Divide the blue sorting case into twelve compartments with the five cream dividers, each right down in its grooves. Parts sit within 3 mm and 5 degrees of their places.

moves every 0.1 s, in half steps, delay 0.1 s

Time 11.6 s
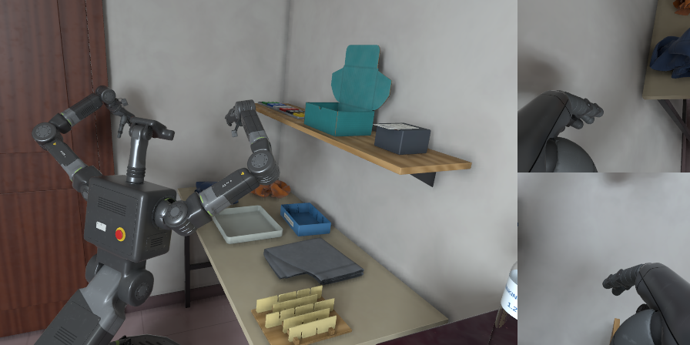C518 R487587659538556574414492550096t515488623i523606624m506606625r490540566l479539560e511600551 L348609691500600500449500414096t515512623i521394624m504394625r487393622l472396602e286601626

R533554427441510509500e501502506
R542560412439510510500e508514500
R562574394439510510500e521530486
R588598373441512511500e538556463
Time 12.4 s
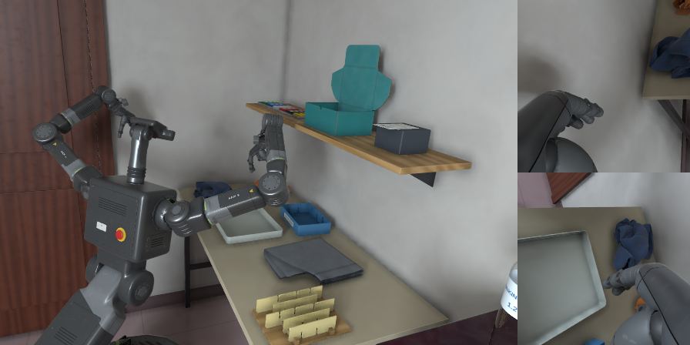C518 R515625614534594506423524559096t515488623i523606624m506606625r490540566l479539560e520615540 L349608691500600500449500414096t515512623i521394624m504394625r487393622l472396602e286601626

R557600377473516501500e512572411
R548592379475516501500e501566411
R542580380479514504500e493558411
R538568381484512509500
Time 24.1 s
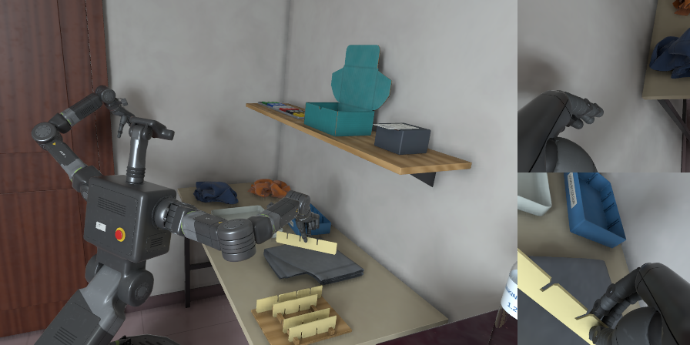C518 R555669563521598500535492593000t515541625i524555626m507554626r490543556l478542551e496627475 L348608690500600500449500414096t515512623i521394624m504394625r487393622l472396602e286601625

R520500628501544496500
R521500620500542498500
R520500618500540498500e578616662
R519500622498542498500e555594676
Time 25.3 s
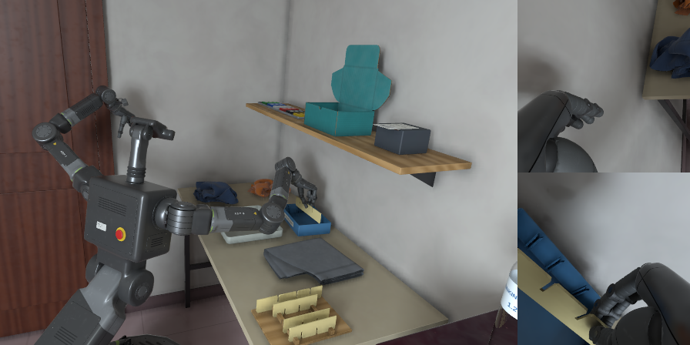C518 R567670643515597483592493538000t515541625i524555626m507554626r490543556l478542551e518653570 L348609691500600500449500414096t515512623i521394624m504394625r487393622l472396602e286601625

R506518542500508498500
R505512517
hold
Rt502508497m499494497r500500499
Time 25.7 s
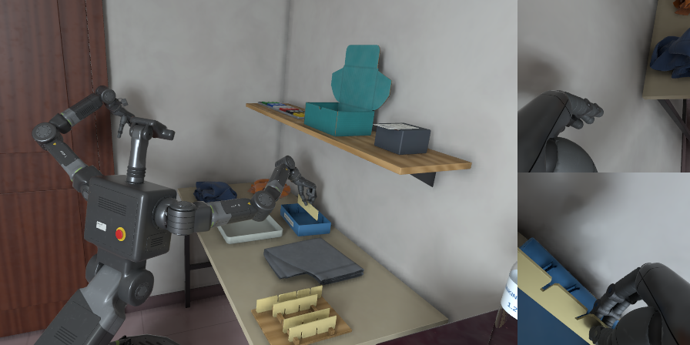C518 R569672654514597482595492532000t515541625i524555626m507554626r490543556l478542551e511650583 L348609691500600500449500414096t515512623i521394624m504394625r487393622l472396602e286601625

hold
hold
Rt501509497m500496498
R499500494
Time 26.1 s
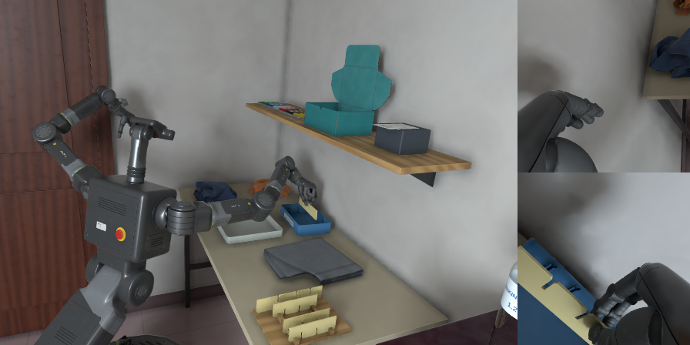C518 R569673654514597482594492532000t516540624i524555626m506553625r490543556l478542551e511650583 L348609691500600500449500414096t515512623i521394624m504394625r487393622l472396602e286601625

R500500492
hold
hold
hold
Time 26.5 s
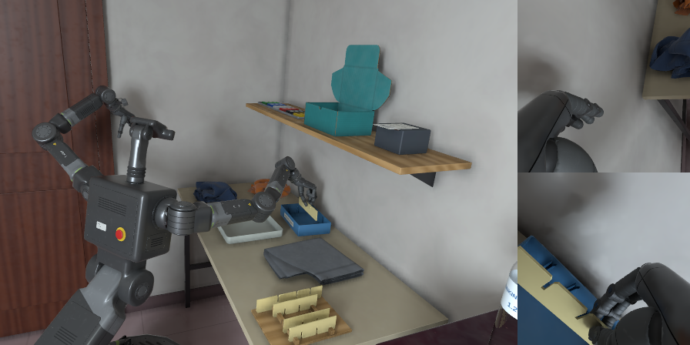C518 R569673653514597482594492532000t516540624i524555626m507553625r490543556l478542551e511650582 L348609691500600500449500414096t515512623i521394624m504394625r487393622l472396602e286601625

R502494498502496502500
R506492499503490505500
hold
hold
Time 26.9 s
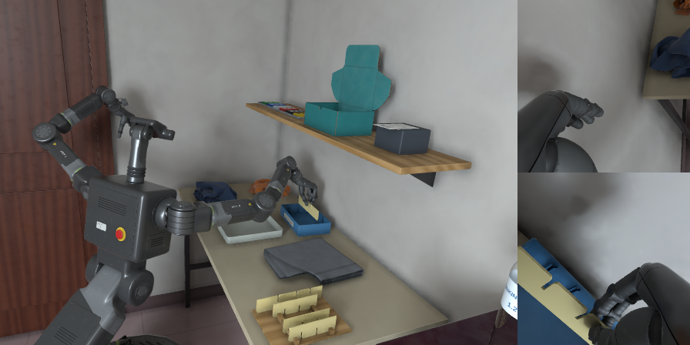C518 R570672653513598484593493536000t516540624i524555626m507553625r490543556l478542551e512650582 L348609691500600500449500414096t515512623i521394624m504394625r487393622l472396602e286601625

hold
hold
R500504500
R500510500500498500500
R500512500
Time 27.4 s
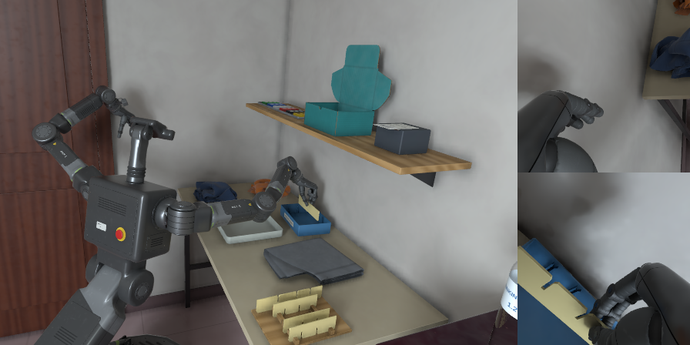C518 R570673653513598484593493536000t516540624i524555626m507553625r490543556l478542551e512650582 L348609691500600500449500414096t515512623i521394624m504394625r487393622l472396602e286601625

R500510498498500500500
R500508500
R498508502500500500500
R498510498506500501500
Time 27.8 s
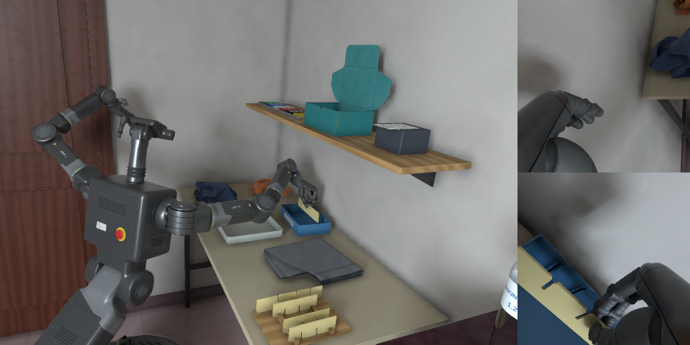C518 R570676654513598483593494537000t516540624i524555626m507553625r490543556l478542551e512651582 L348609691500600500449500414096t515512623i521394624m504394625r487393622l472396602e286601625

R501512494510500502500
R502508492
R501500496
hold
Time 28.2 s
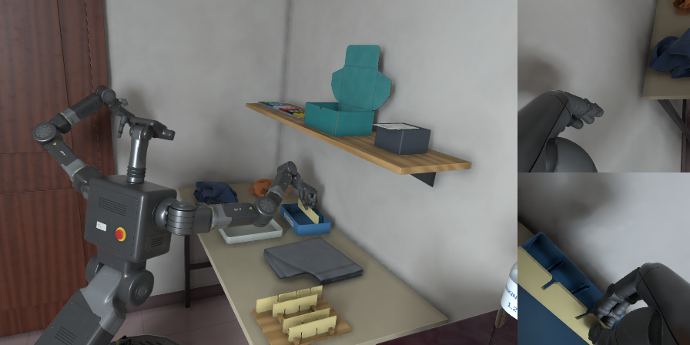C518 R570678654513598487593493536000t516540624i524555626m507554625r490543556l478542551e513654580 L348608691500600500449500414096t515512623i521394624m504394625r487393622l472396602e286601625

hold
hold
hold
R501518496t501513495i498494497m499495497
R501536496502500502500t501514495i498493497m499494497
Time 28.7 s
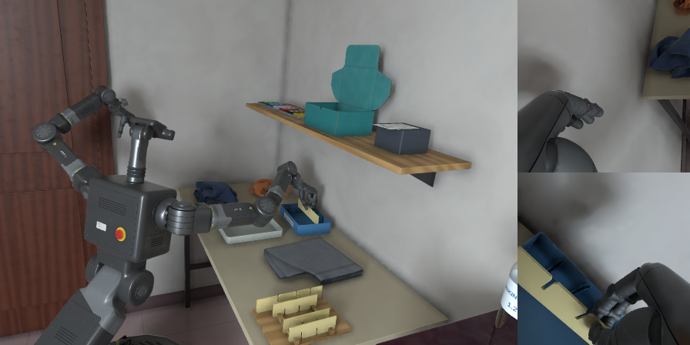C518 R570678654512598487593493536000t516540624i524555626m507554625r490543556l478542551e513654580 L348609691500600500449500414096t515512623i521394624m504394625r487393622l472396602e286601625

R501540496
R501532496t501511496i499495498m500495498
R498522498t500504499i500498499m500498499e501506494
R498512498t500499500i500501500m500501500
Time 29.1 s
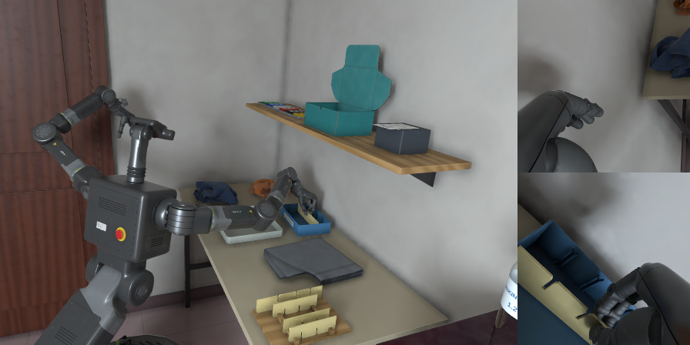C518 R570686653511599487593494536000t516541624i524555625m506554625r490543556l478542551e513658578 L348609691500600500449500414096t515512623i521394624m504394625r487393622l472396602e286601625

Rt500499500i500501500m500501500
Rt500498500i500502500m500502500
R500500498t500498500i500502500m500503500
Rt500495500i500504500m500505500r500499501l500499501
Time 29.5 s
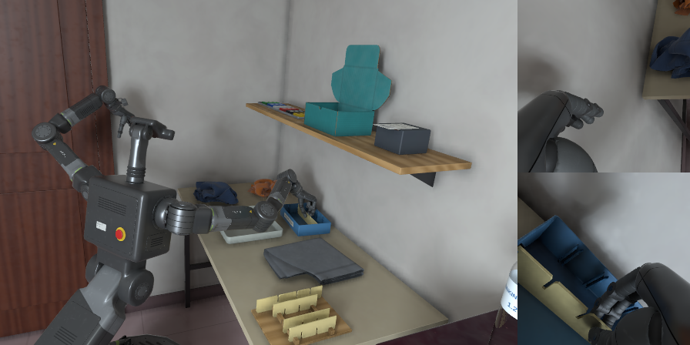C518 R570688653512599488593494536002t516539624i524556625m507555625r490543556l478542551e513658578 L348609691500600500449500414096t515512623i521394624m504394625r487393622l472396602e286601625

Rr500499502
Rr500498506l500499504
R498490498r500499504l501499504
R500464498l501499506
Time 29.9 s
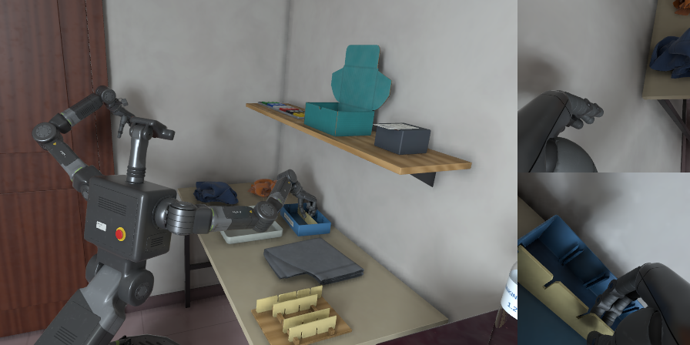C518 R570688653511599488593494536011t516534624i524560625m507560625r490541558l478541552e513658578 L348609691500600500449500414096t515512623i521394624m504394625r487393622l472396602e286601625

R498436489r500498503
R490428457t499499500r500498503l500499504
R483440421r500499503l500500502
R480464392
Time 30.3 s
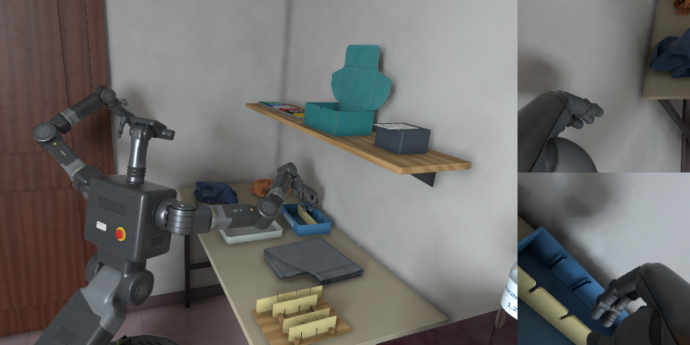C518 R569677650512599488593493536011t515534624i524560625m507560625r490539563l479539559e515655575 L348609691500600500449500414096t515512623i521394624m504394625r487393622l472396602e286601625

R477488377r500501501e539522383
R476500373r500501501
R476500375r500501501
R473498377
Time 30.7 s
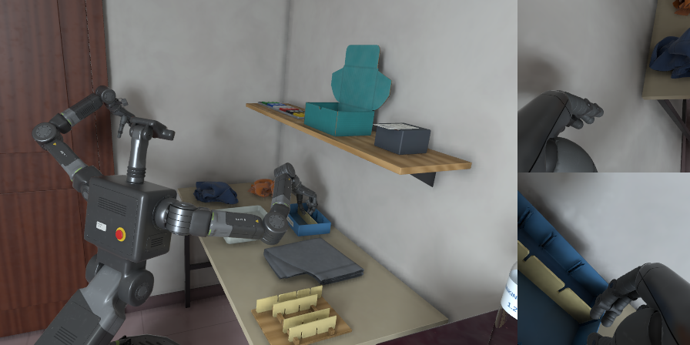C518 R564673626512599488593493536012t515533624i524560625m507560625r490540565l478539560e523659551 L348609691500600500449500414096t515512623i521394624m504394625r487393622l472396602e286601625

R474498375r500500501
R474500375e494472364
R474500373500502502500e482450354
R474500373500508502500
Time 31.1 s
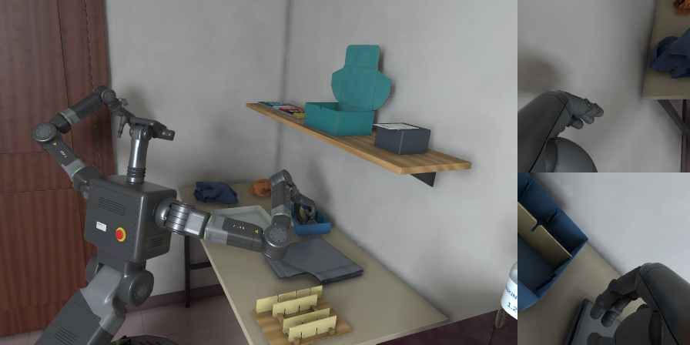C518 R559673600512599488593493536012t515533624i524560625m507560625r490540566l478539560e524658524 L348608691500600500449500414096t515512623i521394624m504394625r487393622l472396602e286601625

R474498375502518502500
R473498377502532500500
R475496381504544501500e441410409
R475498387506552501500
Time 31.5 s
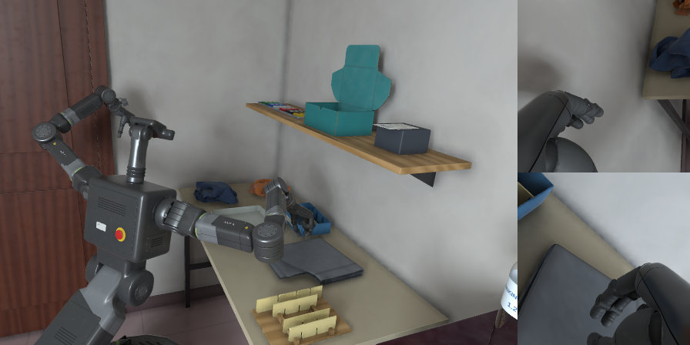C518 R553673573511599488597492523012t515533624i524560625m507560625r490540566l478539560e515639495 L348608690500600500449500414096t515512623i521394624m504394625r487393622l472396602e286601625

R478498394506556499500
R481498398504558499500
R482498407504556499500
R483500411504554499500
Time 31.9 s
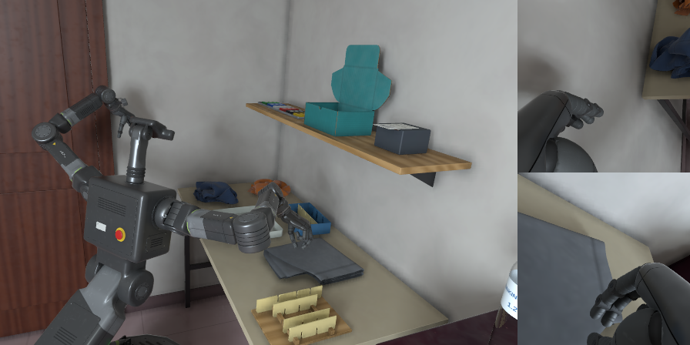C518 R548673550507599489598491483012t515533624i524560625m507560625r490540566l478539560e502626482 L348608690500600500449500414096t515512623i521394624m504394625r487393622l472396602e286601625

R481500409505556497500
R482498407503556496500
R482498407503556496500
R481498400503556496500e445460479
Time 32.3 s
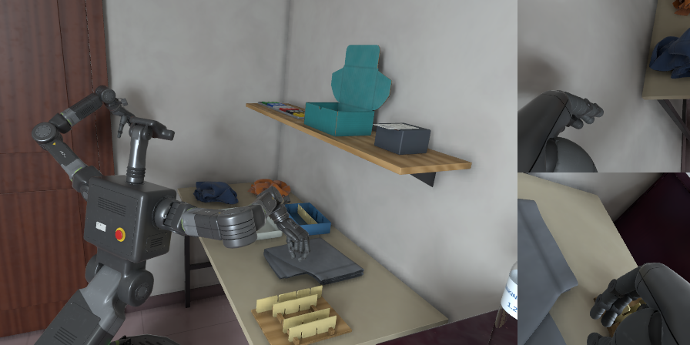C518 R544673530505599491583491445012t515533624i524560625m507560625r490540566l478539560e492619475 L348608690500600500449500414096t515512623i521394624m504394625r487393622l472396602e286601625

R479500398503554496500e441460480
R478502394501552496500
R477510398501548496500
R484524426500534498500
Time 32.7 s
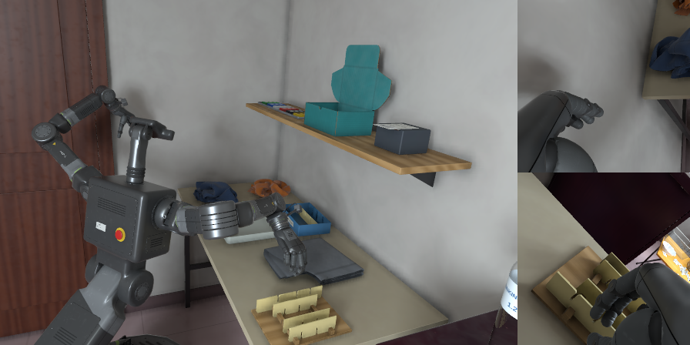C518 R539673508504600491554490417012t515533624i524560625m507560625r490540566l478539560e480612470 L348608690500600500449500414096t515512623i521394624m504394625r487393622l472396602e286601625

R492532456498520498500
R498522481498510500500
hold
hold
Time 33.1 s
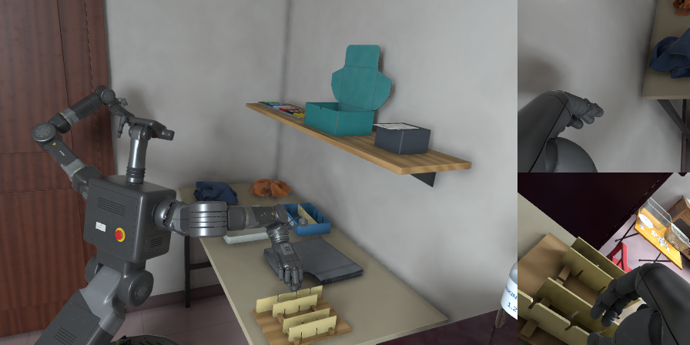C518 R537679496504599491538490408012t515533624i524560625m507560625r490540566l478539560e475611468 L348608690500600500449500414096t515512623i521394624m504394625r487393622l472396602e286601625

hold
hold
R502500502
R503500505
hold
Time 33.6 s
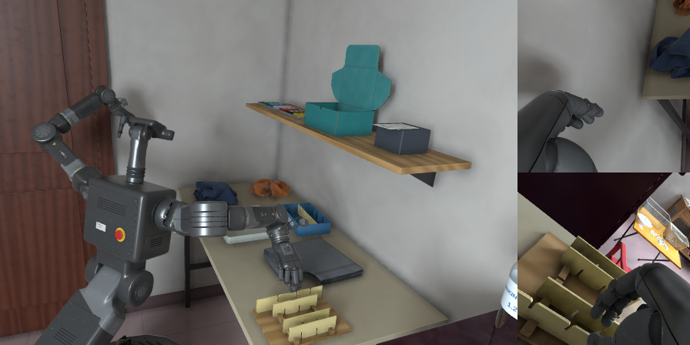C518 R537679497504599490538490408012t515533624i524560625m507560625r490540566l478539560e475611468 L348608690500600500449500414096t515512623i521394624m504394625r487393622l472396602e286601625

R501498504
hold
hold
R500514500
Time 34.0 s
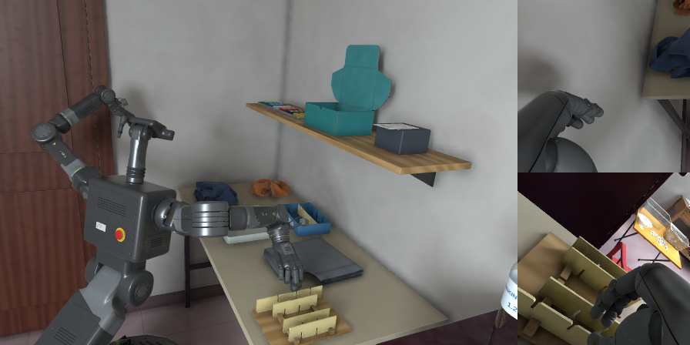C518 R537679497504599490538490408012t515533624i524560625m507560625r490540566l478539560e476611468 L348608690500600500449500414096t515512623i521394624m504394625r487393622l472396602e286601625

R500528500
R500530500
R500524502t500503500i500497500m500497500
R500514502t500505500i500495500m500495500
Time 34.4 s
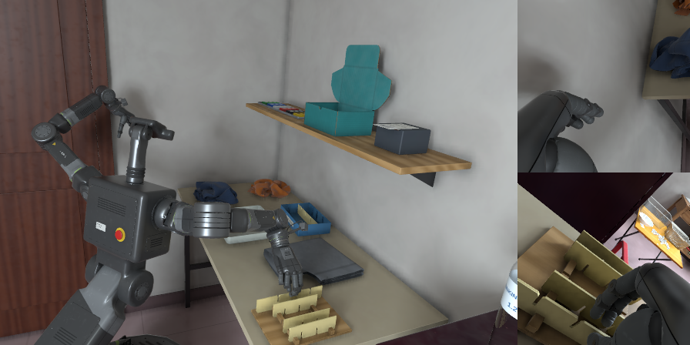C518 R537684497504599490538490408012t515533624i524560625m507560625r490540566l478539560e477612469 L348608690500600500449500414096t515512623i521394624m504394625r487393622l472396602e286601625

R500506502t500505500i500495500m500495500
R500502502t500505500i500495500m500495500
Rt500505500i500495500m500495500
Rt500502500m500498500
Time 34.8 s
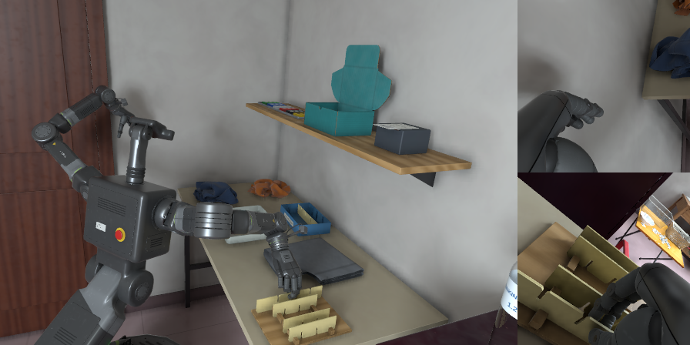C518 R537686497504599490538490408002t515538625i524555626m507555626r490540566l478539560e478612469 L348608690500600500449500414096t515512623i521394624m504394625r487393622l472396602e286601625

Rt501505498i499498499m499498498r500500499
R502498500t501510496i498497498m499497497r500500497l500500497
R502488500l501500497
R502474500i499495498m500495498r500500497
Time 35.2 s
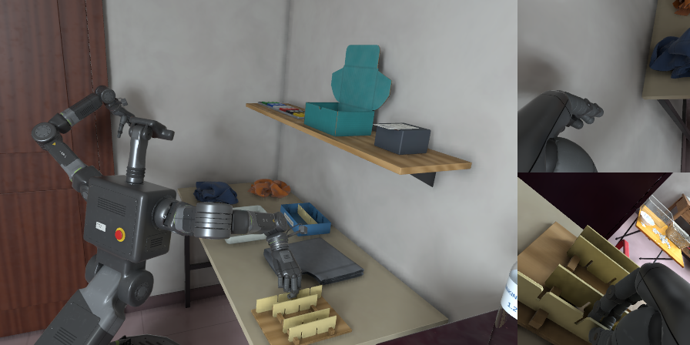C518 R537686497504599490538490408000t515539624i524554626m506554625r490540565l478539559e478612469 L348608690500600500449500414096t515512623i521394624m504394625r487393622l472396602e286601625

R500456500r500500497l501501498
R500442500r500500497l501500498e481494494
R500438502r500500497l500500498
R500444502r500500497l500500498
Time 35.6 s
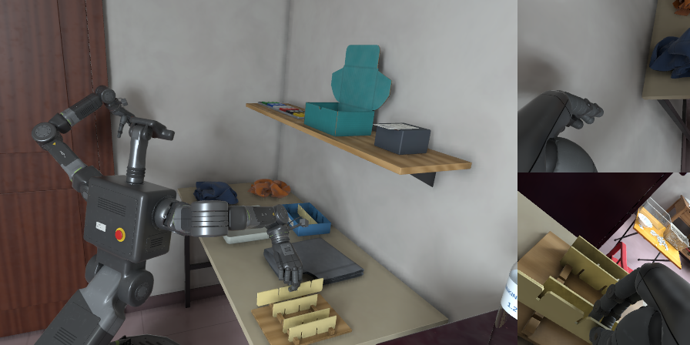C518 R537677497504599490538490408000t515540624i524553625m507554625r490540561l479540555e475611468 L348608690500600500449500414096t515512623i521394624m504394625r487393622l472396602e286601626

R500466502
R502488502i499496499r500501498l500501498
hold
hold
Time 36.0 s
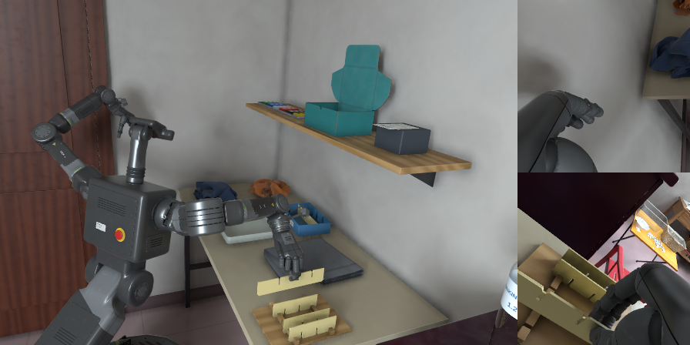C518 R537670497504599490538490408000t515540624i524553625m507553625r491540558l479540553e473610468 L348608690500600500449500414096t515512623i521394624m504394625r487393622l472396602e286601626

R504498531500484500500r499501499l500501499
R508494565500468500500
R512494586500454502500
R513494590500444502500r500501499l500500499
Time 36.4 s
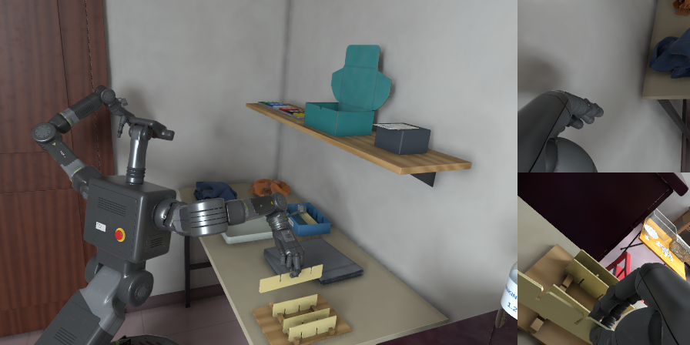C518 R538669503505599491548490413000t515539624i524553626m507553625r490541557l478542552e475610469 L348608690500600500449500414096t515512623i521394624m504394625r487393622l472396602e286601625

R512496586500438502500
R510496582500436502500
R509498577500436502500
R510498575500438502500
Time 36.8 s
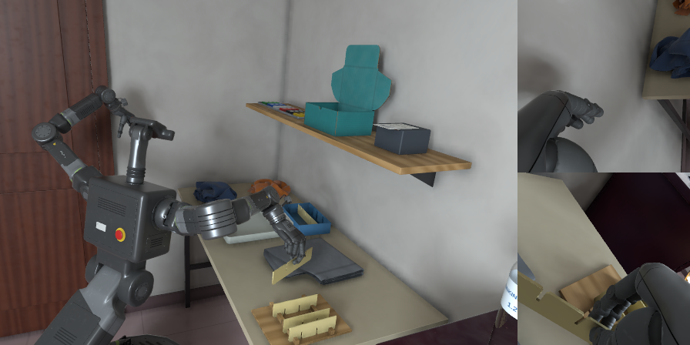C518 R540669522507600493581490442000t515539624i524553626m507553625r490542556l478542551e480612470 L348608690500600500449500414096t515512623i521394624m504394625r487393622l472396602e286601626

R512498576500438500500
R511500578498436500500e520524500
R510500582498436500500e527526505
R511498590500438502500e540526516
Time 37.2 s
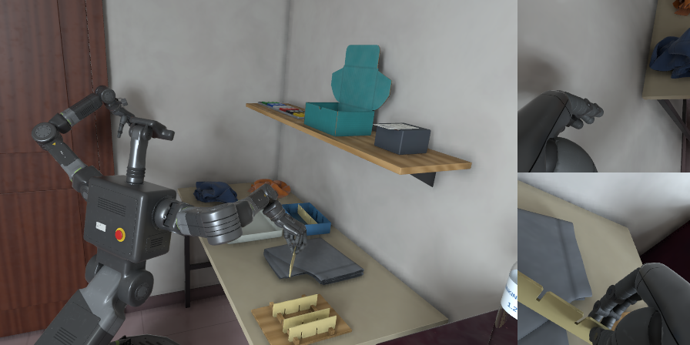C518 R543669538509599495598491485000t515539624i524553626m507553625r490542556l478542551e484616471 L348608690500600500449500414096t515512623i521394624m504394625r487393622l472396602e286601625

R514498605500446502500e562532535
R517500620500458500500e587544556
R518500628500476500500e610568585
R517498630500492500500e619598611
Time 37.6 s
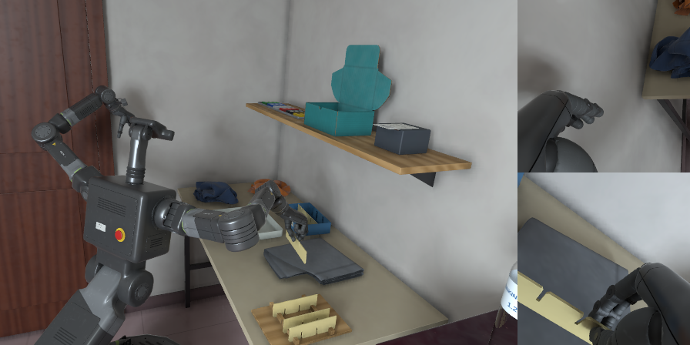C518 R545669560509600497597492524000t515539624i524553626m507553625r490542556l478542551e498623478 L348608690500600500449500414096t515512623i521394624m504394625r487393622l472396602e286601626

R517500622
R515504609e579632636
R513502609e553602643
R512496625e537574654
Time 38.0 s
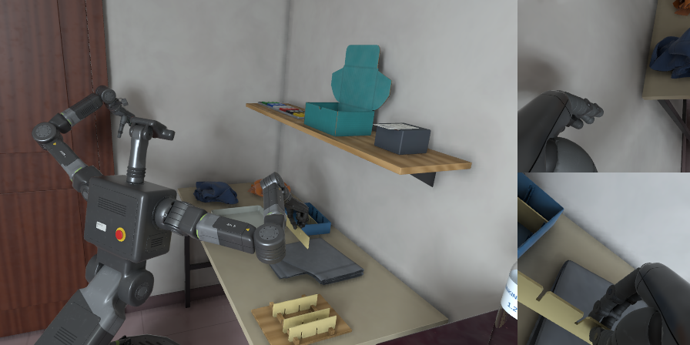C518 R549669585509600497596492528000t515539624i524553626m507553625r490542556l478542551e519648504 L349608691500600500449500414096t515512623i521394624m504394625r487393622l472396602e286601626

R513498633
R514498633
R515500629
R515498629
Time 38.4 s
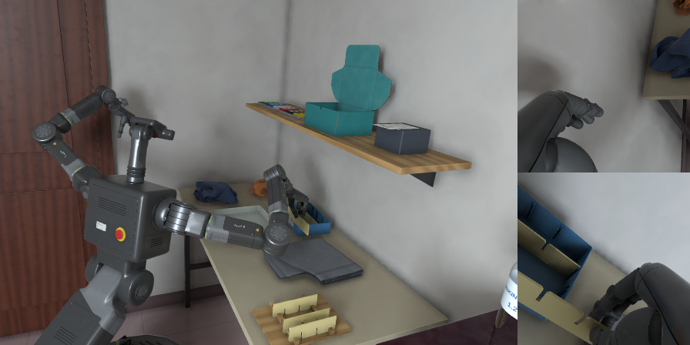C518 R553669613509600497596492528000t515539624i524553626m507553625r490542556l478542551e524660537 L348609691500600500449500414096t515512623i521394624m504394625r487393622l472396602e286601625

R514500625
R515502621e473480607
R513508600
R510516571
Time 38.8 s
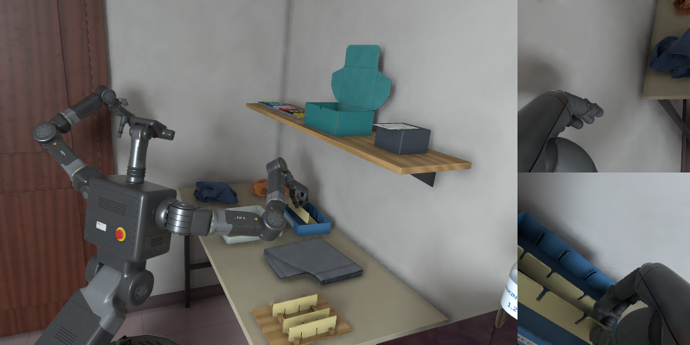C518 R556669640509600497596493528000t515539624i524553626m507553625r490542556l478542551e520658564 L348609691500600500449500414096t515512623i521394624m504394625r487393622l472396602e286601625

R506518540
R505508515
hold
hold
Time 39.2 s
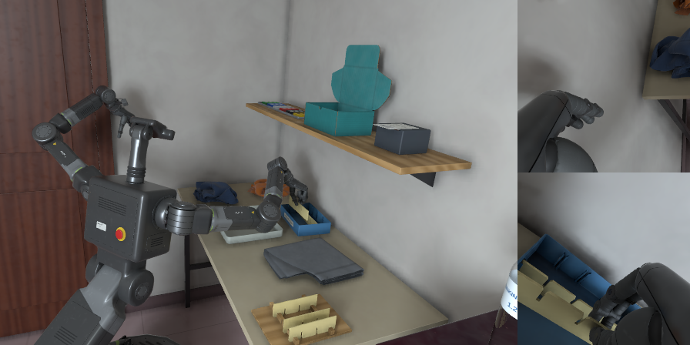C518 R557672651509600497596492528000t515539624i524553626m507553625r490542556l478542551e516656573 L348609691500600500449500414096t515512623i521394624m504394625r487393622l472396602e286601625

hold
hold
hold
R499498494
hold
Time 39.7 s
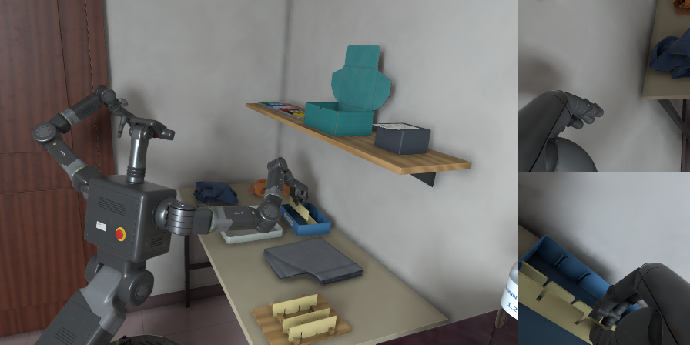C518 R557672651510600498596492528000t515539624i524553626m507553625r490542556l478542551e516657573 L348609691500600500449500414096t515512623i521394624m504394625r487393622l472396602e286601625

hold
hold
R502504498502498500500
R502508498504498499500
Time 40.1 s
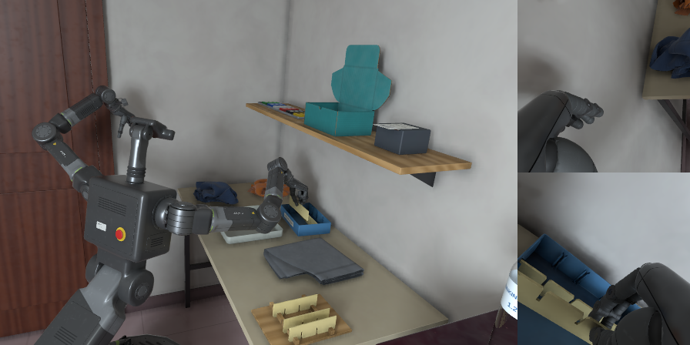C518 R557672650510600498596491528000t515539624i524553626m507553625r490542556l478542551e517657572 L348609691500600500449500414096t515512623i521394624m504394625r487393622l472396602e286601625

R500510498
R500510498
R500510502
R500508502
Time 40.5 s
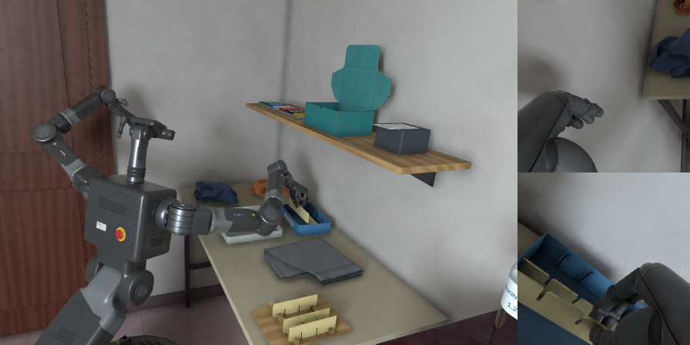C518 R558675650510599499595491528000t515539624i524553626m507553625r490542556l478542551e517659571 L348609691500600500449500414096t515512623i521394624m504394625r487393622l472396602e286601625

R498510498504500501500
R501512494507500504500
R501508494507500504500
hold
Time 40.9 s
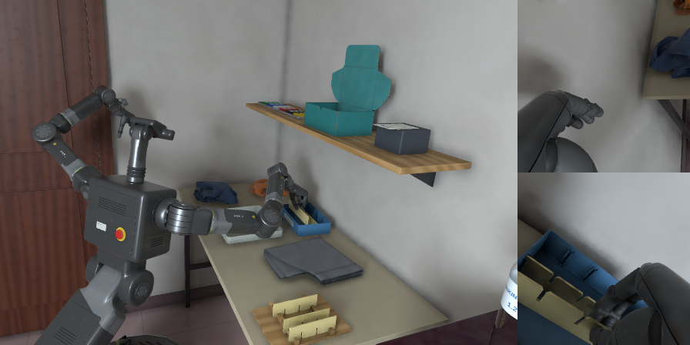C518 R558678651509600503596491528000t515539624i524553626m507553625r490542556l478542551e517661570 L348609691500600500449500414096t515512623i521394624m504394625r487393622l472396602e286601625

hold
hold
hold
R498518498t501510497i498494498r500501500
R499536496t501514496i498493497m499494498
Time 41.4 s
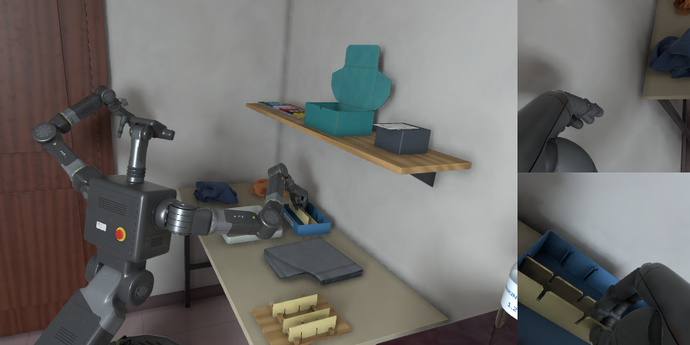C518 R558678650508600504596491528000t515539624i524553626m507553625r490542556l478542551e517661569 L348609691500600500449500414096t515512623i521394624m504394625r487393622l472396602e286601625

R501542496t501514495m499493497
R500532498t501511496i499494498m499495498
R500520498t500503499i500498500m500498499
R500512498t500499500i500501500m500501500
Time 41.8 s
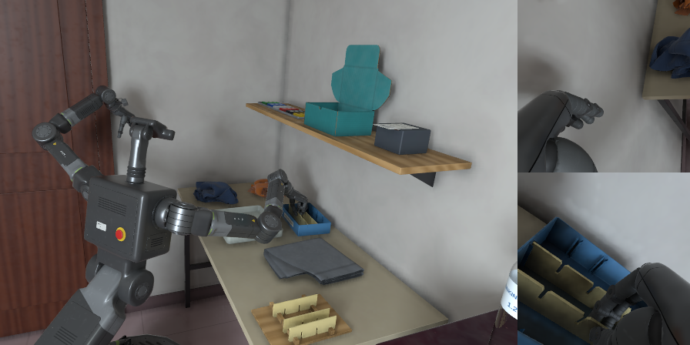C518 R558686650508600504596491528000t515540624i524553625m506553626r490543556l478542551e517665567 L348609691500600500449500414096t515512623i521394624m504394625r487393622l472396602e286601625

Rt500499500m501502500
Rt500498500i500502500m500502500
Rt500498500i500503500m500503500
Rt500495500i500506500m500505500r500499501l500499501
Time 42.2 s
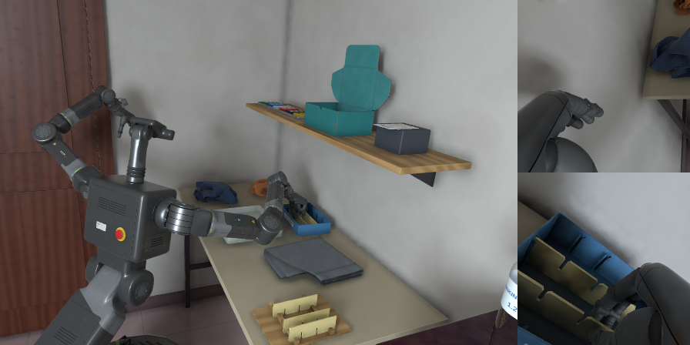C518 R558687650508600504596491528002t514538625i524555626m507555626r490543556l478542551e517666567 L348609691500600500449500414096t515512623i521394624m504394625r487393622l472396602e286601625

Rt501496500r500500503
Rr500498506l501498505
R498490498r500499504l501499504
R498464498r500497504l501498504
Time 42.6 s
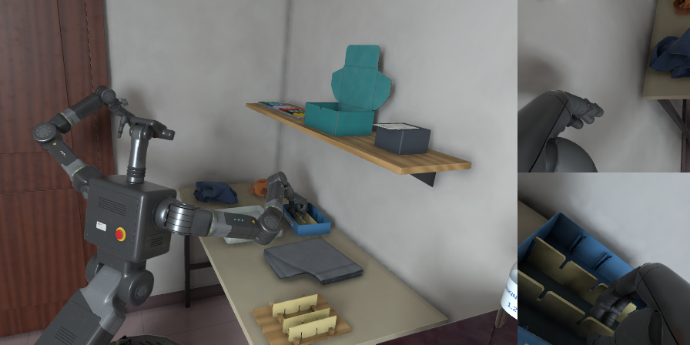C518 R558687650508600504596491528012t515533625i524560626m507560626r490542559l478540553e517666567 L348609691500600500449500414096t515512623i521394624m504394625r487393622l472396602e286601625

R500436488r500498503l500500504
R499430453r500499503e520472469
R497442414l500500502e530482432
R496468385r500501501
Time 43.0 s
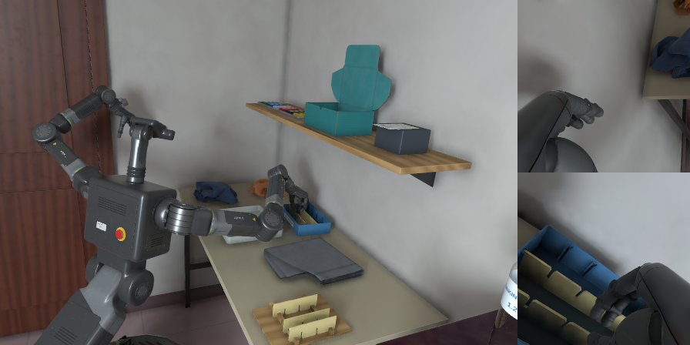C518 R557677647509600504596491528012t515533625i524561626m507560626r490539564l478539558e519662565 L348609691500600500449500414096t515512623i521394624m504394625r487393622l472396602e286601625

R494488375r500501501
R495498369
R495498369
R493500370e499474359
